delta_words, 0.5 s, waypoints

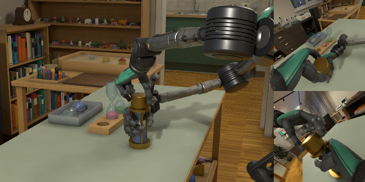R 26 393 1153, 31 18 -93, -94 -8 -33, 21, tips 15 28 123, 21 81 126, 3 47 125, -13 63 121, -28 70 109. L 13 320 1183, 25 93 26, 73 -1 -68, 63, tips 14 -8 125, 24 -86 126, 6 -86 126, -10 -41 61, -22 -41 54. Base. Camera 477, 0 24 97, 100 -1 0

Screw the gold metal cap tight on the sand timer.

R left 3 down 1 near 1 cw 3 close 15t501508499i499500500m502488493r500501500l500500500 L right 1 ccw 36 close 1t501500500i500499500m500500500r500500503l501502506 B500500500
